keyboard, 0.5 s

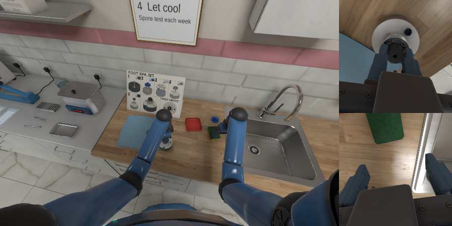R 313 726 406, -1 100 8, 100 1 4, 94. L -25 753 403, 0 100 1, 27 1 -96, 27. Base. Camera 840, 0 78 62, 100 0 0

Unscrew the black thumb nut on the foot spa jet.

L> d1 q61 x27
